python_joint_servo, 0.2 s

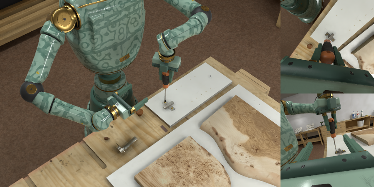R joints 44 57 -72 96 -24 65 -138, 394 -127 1063, 0 99 10, 100 0 1, 96. L joints 80 14 -76 98 -148 128 155, 418 16 1080, 1 1 -100, 87 49 1, 32. Torso joints 418. Base. Camera 1263 -820 2274, -52 43 -74, 64 76 -1
right.servo_j([0.774, 0.987, -1.253, 1.680, -0.419, 1.130, -2.406])
right.gripper.move(0.096)
left.servo_j([1.403, 0.246, -1.327, 1.715, -2.583, 2.241, 2.702])
left.gripper.move(0.032)
torso.move(0.418)
base.move(0.000, 0.000, 0.000)

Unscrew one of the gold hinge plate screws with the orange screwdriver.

left.servo_j([1.401, 0.249, -1.321, 1.718, -2.582, 2.239, 2.706])
left.gripper.move(0.022)
